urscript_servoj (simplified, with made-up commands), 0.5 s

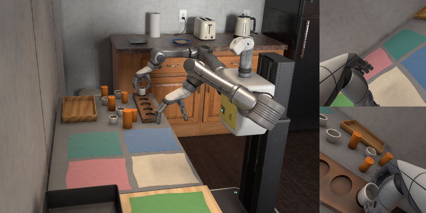R joints -34 95 36 101 -88 55 -171, 480 -550 76, 0 0 -100, 100 -5 0, 41, tips 14 21 134, 25 78 136, 7 78 135, -11 46 60. L joints 90 89 -56 122 -92 83 -124, 492 259 224, 0 0 -100, -100 0 0, 104, tips 9 10 133, 25 -112 135, 7 -113 135, -11 -113 131. Torso joints 535. Base. Camera 862 1627 853, -21 -90 -38, -98 22 3
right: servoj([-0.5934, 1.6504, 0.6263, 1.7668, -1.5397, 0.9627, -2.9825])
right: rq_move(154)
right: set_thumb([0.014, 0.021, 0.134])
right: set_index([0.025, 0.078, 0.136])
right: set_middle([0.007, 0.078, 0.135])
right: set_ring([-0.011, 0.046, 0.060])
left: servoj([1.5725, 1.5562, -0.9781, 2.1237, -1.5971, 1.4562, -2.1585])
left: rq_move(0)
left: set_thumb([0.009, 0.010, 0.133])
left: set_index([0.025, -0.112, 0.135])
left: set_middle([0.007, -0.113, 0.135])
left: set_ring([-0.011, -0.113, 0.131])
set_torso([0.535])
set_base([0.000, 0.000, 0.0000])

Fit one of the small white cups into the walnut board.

right: servoj([-0.5911, 1.6552, 0.6131, 1.7673, -1.5405, 0.9511, -2.9781])
right: rq_move(190)
right: set_thumb([0.012, 0.036, 0.131])
right: set_index([0.025, 0.071, 0.134])
right: set_middle([0.006, 0.071, 0.133])
right: set_ring([-0.011, 0.045, 0.061])
set_base([0.000, 0.000, -0.0003])
